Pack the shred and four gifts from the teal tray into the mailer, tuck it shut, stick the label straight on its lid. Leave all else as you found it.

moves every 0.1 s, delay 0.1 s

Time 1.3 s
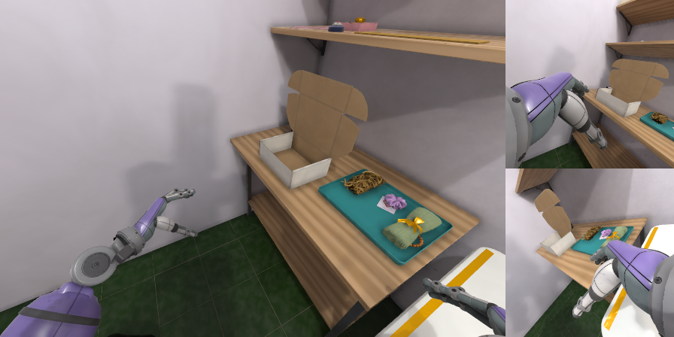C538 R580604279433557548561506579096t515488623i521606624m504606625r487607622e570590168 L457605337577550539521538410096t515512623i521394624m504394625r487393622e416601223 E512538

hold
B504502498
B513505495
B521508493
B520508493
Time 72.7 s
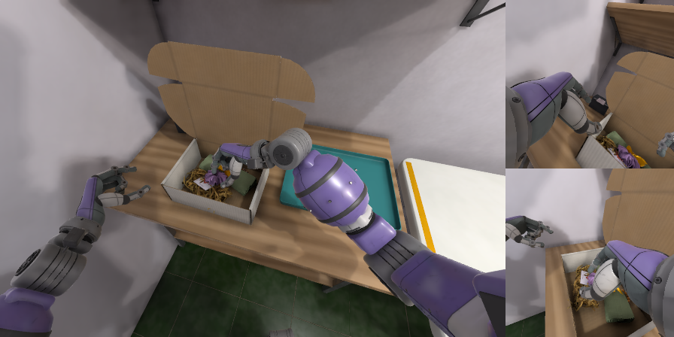C551 R478605328447582480448487584021t516522624i516571625m506544574r490540565e567595269 L427599323558538572567528431030t515485624i515424626m506457575r490460566e403584198 E491552

R531496497493528516500 L511497509501493490500t500499500i500501500m500499500r500500499e523519506
R529496496493527516500i500501500 L511498509501493490500t500493499i500503500m500500501e525518507
R530496495494528517500 L511498510500493489500t499504501i499491502r500500501e527518508
R531496496495528517500 L511497509500493489500e528517508
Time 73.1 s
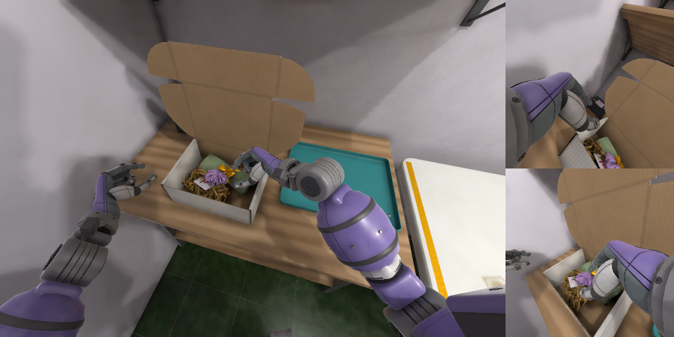C551 R490602327425566498489490599024t515520625i515574626m506543575r490540566e570601246 L432598327556528578577517439019t515478624i516431625m506456574r490460565e412592201 E491552

R532497496496527517500e485504447 L511498509500493490500e528516508
R533496495497528517500e491498450 L511497509501493490500e530516509
R534495495500528518500e492495453 L510497509501494490500e529513509
R535495495502527518500e486493454 L509498508501494491500e527511508
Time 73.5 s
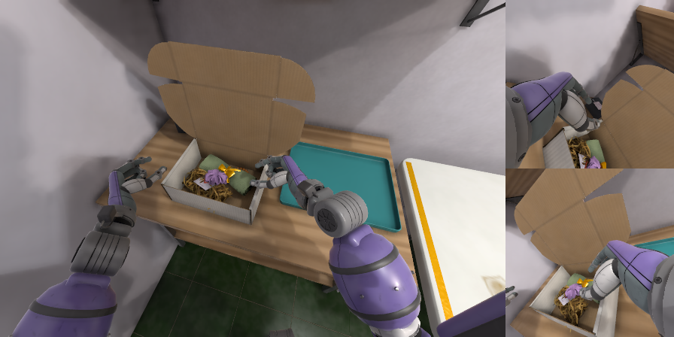C551 R504600327416546528530498595024t515520625i515574626m506543575r490540566e565603224 L436596331551520584585505447024t515480625i515426626m506457574r490460566e424599204 E491552

R538495494504526518500e479491456 L507499506500495493500e524508507
R539494495506525517500e468491459 L507498505500496494500e520506506
R536495495507521515500 L506499505500496495500e515505506
R527496497506515511500 L504499504500497496500e509503505
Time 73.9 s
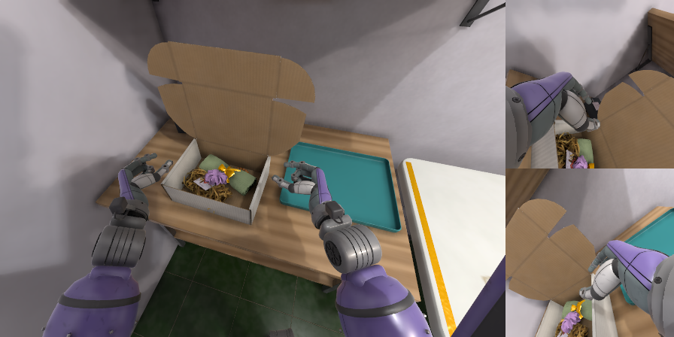C551 R521596326424523561563506577024t515520625i515574626m506543575r490540566e557599205 L439595334547514587588495453024t515480625i515426626m506457574r490460566e434603208 E491552

R515498499504509506500 Le504501502
hold
hold
hold
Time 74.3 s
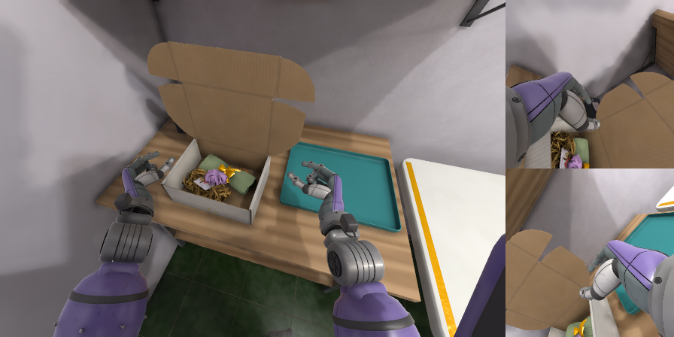C551 R528595325432511572573508568024t515520625i515574626m506543575r490540566e549598200 L440595335545512589589492456024t515480625i515426626m506457574r490460566e437603209 E491552

R500499500e504500501 L500499500
R500494500e509496502 L500493500501500500500e500495500
R500484501501500500500e508489502 L500483501502500500500e500487501
R500474501502500501500e503482502 L500473501e500479502
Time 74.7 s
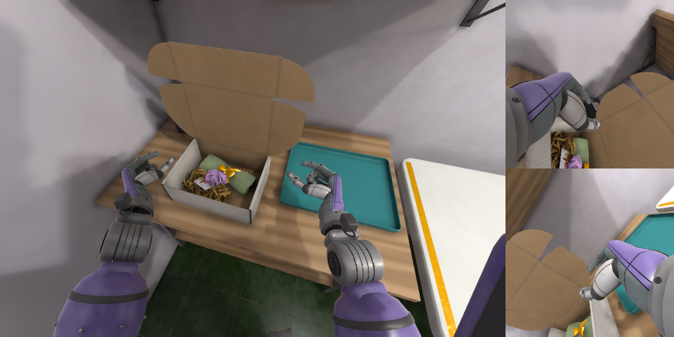C551 R528594325432512572573508568024t515520625i515574626m506543575r490540566e551598200 L440594335545512589589492456024t515480625i515426626m506457574r490460566e437603209 E491552

R499470501e501480502 L500469501501500500500e500476502
R499472500e500480501 L500471501e500476501
R500477500500500500500e500481501 L500477500e500477500
R501479500e500481500 L500479499e501477499
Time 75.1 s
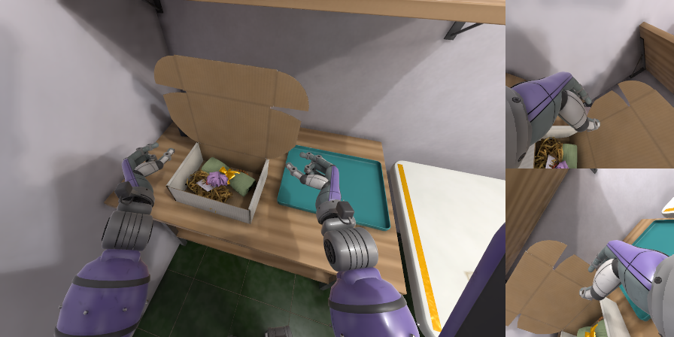C551 R527592331432509572573507568024t515520625i515574626m506543575r490540566e551600207 L439591341545510589589493456024t515480625i515426626m506457574r490460566e436604215 E491552

R500481500e500482500 L500482499e501477498
R500489499498500499500e500483499 L500489499499500500500e502478498
R500499499e501487498 L500500499498500500500e502484497
R500504499498500499500e501494498 L501505499498500500500
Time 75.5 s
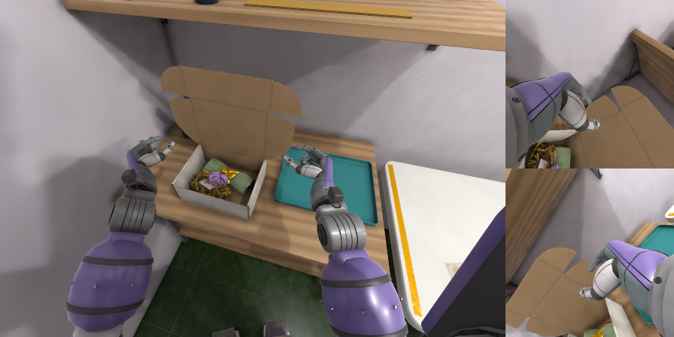C551 R526594339432510572573507568024t515520625i515574626m506543575r490540566e549603215 L438594349545510589589493456024t515480625i515426626m506457574r490460566e435604223 E491552

Re500499499 L501507499
hold
hold
R500498500 L500498501500500500500
